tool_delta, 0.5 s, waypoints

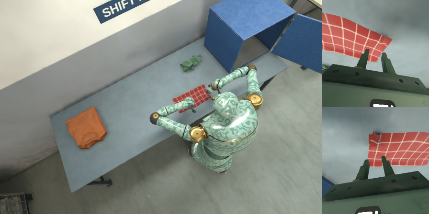R 279 1461 755, -23 95 23, -73 -1 -68, 36. L 46 1460 613, -16 95 28, -86 1 -52, 36. Base. Camera 1547, -10 92 39, 99 11 0

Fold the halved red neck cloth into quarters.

R462481513478499437500 L506449498494500485500 B500500500
